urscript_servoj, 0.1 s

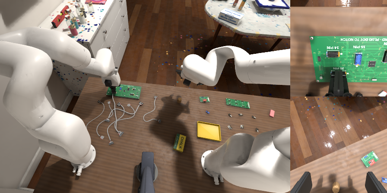R joints 59 -15 -36 147 -57 39 95, 470 -223 160, 44 -24 -87, -49 -87 0, 89. L joints 12 10 1 138 0 34 8, 464 239 50, -4 1 -100, -9 -100 0, 0. Camera -90 4 796, 56 3 -83, 6 -100 0
servoj([1.0235, -0.2617, -0.6317, 2.5701, -0.9898, 0.6779, 1.6555]) # right
rq_move(1) # right
servoj([0.2089, 0.1671, 0.0116, 2.4152, -0.0012, 0.5988, 0.1337]) # left
rq_move(255) # left

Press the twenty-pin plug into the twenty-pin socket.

servoj([1.0238, -0.2606, -0.6320, 2.5696, -0.9890, 0.6777, 1.6549]) # right
servoj([0.2085, 0.2109, 0.0111, 2.4404, -0.0016, 0.5604, 0.1333]) # left
rq_move(254) # left
